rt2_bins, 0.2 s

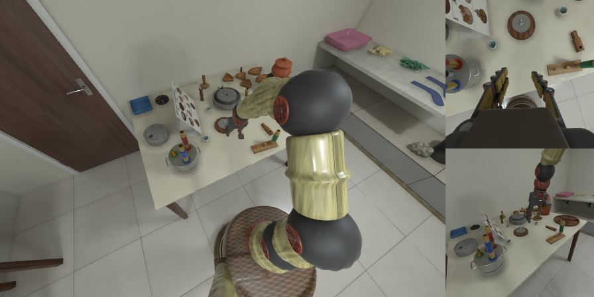R 620 54 1092, 36 3 -93, 9 -100 0, 58. Camera 46 185 1826, 53 -6 -85, -11 -99 0

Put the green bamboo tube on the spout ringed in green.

0 136 91 121 128 127 112 143
